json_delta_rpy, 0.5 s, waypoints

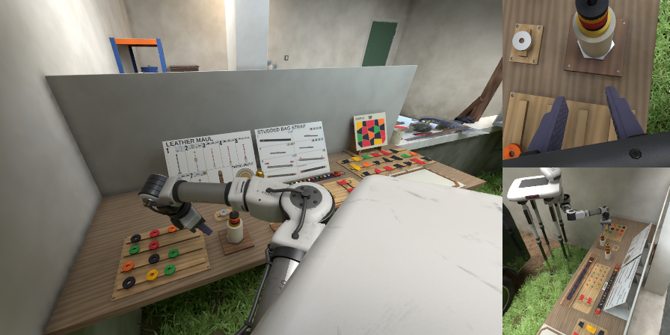R 643 -334 897, -9 -46 -88, -98 18 0, 44. Base. Head -51 30. Camera 227 -70 1391, 55 -67 -50, -77 -63 0

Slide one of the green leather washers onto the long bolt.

{"arm": {"position": {"x": 68.9, "y": 91.8, "z": -61.1}, "rotation": {"roll": 0.2, "pitch": -0.1, "yaw": 0.0}}, "base": {"forward": 0.0, "left": -0.2, "turn_left": 0.0}}
